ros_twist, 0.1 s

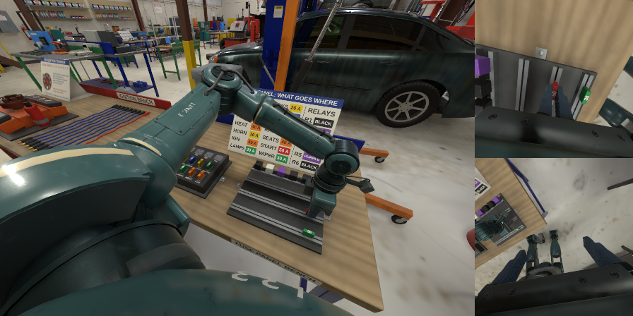R 393 -200 440, 0 0 -100, 0 -100 0, 110. L 438 77 54, 0 0 -100, -95 -32 0, 8. Base. Head 43 40. Camera 92 58 485, 56 52 -64, 68 -73 0

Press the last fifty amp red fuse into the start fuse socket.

right_twist: {linear: {x: 0.000, y: 0.000, z: 0.000}, angular: {x: 0.00, y: 0.00, z: 0.00}}
right_gripper: {position: 0.110}
left_twist: {linear: {x: -0.002, y: 0.031, z: 0.112}, angular: {x: -0.01, y: 0.00, z: 0.29}}
left_gripper: {position: 0.000}
cmd_vel: {linear: {x: 0.000, y: 0.000}, angular: {z: 0.00}}
head: {pan: 0.00, tilt: 0.00}
